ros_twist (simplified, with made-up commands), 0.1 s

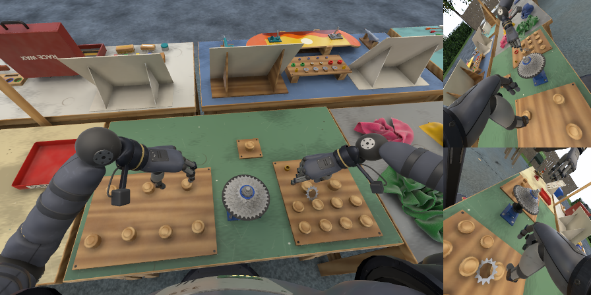R 392 -312 98, 10 5 -99, -5 100 4, 43, tips 15 8 119, 15 89 123, 6 43 74, -10 40 66, -21 39 59. L 367 99 223, 0 0 -100, -28 96 0, 60, tips 15 -9 124, 24 -84 125, 6 -84 125, -10 -41 66, -21 -39 60. Base. Head -5 55. Camera 122 -6 720, 57 -5 -82, -8 -100 0

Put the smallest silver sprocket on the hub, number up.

right_twist: {linear: {x: -0.031, y: -0.032, z: -0.033}, angular: {x: 0.11, y: -0.52, z: 0.27}}
right_gripper: {position: 0.028}
right_thumb: {thumb_x: 0.003, thumb_y: 0.032, thumb_z: -0.014}
right_index: {index_x: 0.005, index_y: -0.042, index_z: -0.045}
right_middle: {middle_x: 0.000, middle_y: 0.000, middle_z: 0.000}
right_ring: {ring_x: 0.000, ring_y: 0.000, ring_z: 0.000}
right_little: {little_x: 0.000, little_y: 0.000, little_z: 0.000}
left_twist: {linear: {x: 0.000, y: 0.000, z: 0.000}, angular: {x: 0.00, y: 0.00, z: 0.00}}
left_gripper: {position: 0.060}
left_thumb: {thumb_x: 0.000, thumb_y: 0.000, thumb_z: 0.000}
left_index: {index_x: 0.000, index_y: 0.000, index_z: 0.000}
left_middle: {middle_x: 0.000, middle_y: 0.000, middle_z: 0.000}
left_ring: {ring_x: 0.000, ring_y: 0.000, ring_z: 0.000}
left_little: {little_x: 0.000, little_y: 0.000, little_z: 0.000}
cmd_vel: {linear: {x: 0.000, y: 0.000}, angular: {z: 0.00}}
head: {pan: 0.00, tilt: 0.00}
